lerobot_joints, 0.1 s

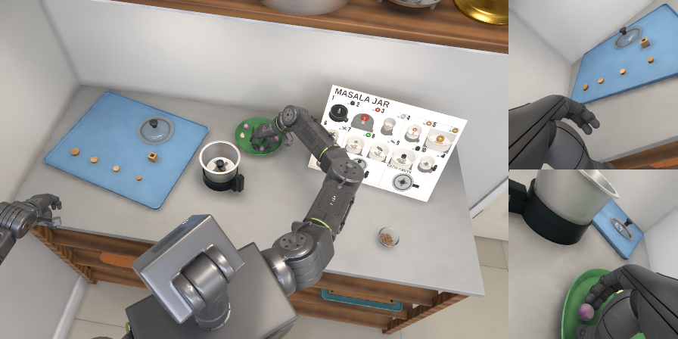R joints 56 62 -61 63 110 -61 -63, 556 -429 18, 0 0 -100, 65 76 0, 26, tips 12 20 104, 20 59 105, 6 59 106, -8 34 56, -18 33 50. L joints 90 65 -92 109 72 -56 30, 544 253 140, 0 0 -100, -94 33 1, 44, tips 13 -11 105, 20 -68 105, 5 -68 105, -8 -34 55, -18 -33 50. Torso joints 665. Base. Camera -97 34 1082, 46 -31 -83, -49 -87 5
{"right_j1.pos": 56.3, "right_j2.pos": 62.2, "right_j3.pos": -61.2, "right_j4.pos": 62.8, "right_j5.pos": 110.0, "right_j6.pos": -61.4, "right_j7.pos": -62.9, "right_grip.pos": 33, "right_thumb_x.pos": 12.3, "right_thumb_y.pos": 19.8, "right_thumb_z.pos": 104.2, "right_index_x.pos": 19.7, "right_index_y.pos": 58.9, "right_index_z.pos": 105.3, "right_middle_x.pos": 5.6, "right_middle_y.pos": 58.8, "right_middle_z.pos": 105.5, "right_ring_x.pos": -8.5, "right_ring_y.pos": 33.9, "right_ring_z.pos": 55.7, "right_little_x.pos": -18.0, "right_little_y.pos": 32.9, "right_little_z.pos": 50.2, "left_j1.pos": 90.4, "left_j2.pos": 65.5, "left_j3.pos": -91.7, "left_j4.pos": 109.2, "left_j5.pos": 72.2, "left_j6.pos": -55.6, "left_j7.pos": 29.8, "left_grip.pos": 55, "left_thumb_x.pos": 12.7, "left_thumb_y.pos": -10.8, "left_thumb_z.pos": 104.9, "left_index_x.pos": 20.3, "left_index_y.pos": -67.6, "left_index_z.pos": 105.3, "left_middle_x.pos": 5.4, "left_middle_y.pos": -68.1, "left_middle_z.pos": 105.0, "left_ring_x.pos": -8.0, "left_ring_y.pos": -34.2, "left_ring_z.pos": 55.3, "left_little_x.pos": -17.9, "left_little_y.pos": -32.8, "left_little_z.pos": 50.1, "t1.pos": 665.2, "forward.pos": 0.0, "left.pos": 0.0, "turn_left.pos": 0.0}

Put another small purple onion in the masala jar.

{"right_j1.pos": 56.2, "right_j2.pos": 62.2, "right_j3.pos": -61.2, "right_j4.pos": 62.9, "right_j5.pos": 109.9, "right_j6.pos": -61.2, "right_j7.pos": -62.9, "right_grip.pos": 26, "right_thumb_x.pos": 12.3, "right_thumb_y.pos": 23.8, "right_thumb_z.pos": 104.2, "right_index_x.pos": 19.7, "right_index_y.pos": 53.9, "right_index_z.pos": 105.3, "right_middle_x.pos": 5.6, "right_middle_y.pos": 52.8, "right_middle_z.pos": 105.5, "right_ring_x.pos": -8.5, "right_ring_y.pos": 34.0, "right_ring_z.pos": 55.8, "right_little_x.pos": -17.8, "right_little_y.pos": 33.0, "right_little_z.pos": 50.1, "left_j1.pos": 90.4, "left_j2.pos": 65.5, "left_j3.pos": -91.7, "left_j4.pos": 109.2, "left_j5.pos": 72.2, "left_j6.pos": -55.6, "left_j7.pos": 29.8, "left_grip.pos": 55, "left_thumb_x.pos": 12.6, "left_thumb_y.pos": -10.8, "left_thumb_z.pos": 104.9, "left_index_x.pos": 20.2, "left_index_y.pos": -67.4, "left_index_z.pos": 105.3, "left_middle_x.pos": 5.4, "left_middle_y.pos": -68.2, "left_middle_z.pos": 105.0, "left_ring_x.pos": -8.0, "left_ring_y.pos": -34.1, "left_ring_z.pos": 54.6, "left_little_x.pos": -17.3, "left_little_y.pos": -32.7, "left_little_z.pos": 49.6, "t1.pos": 665.2, "forward.pos": 0.0, "left.pos": 0.0, "turn_left.pos": 0.0}
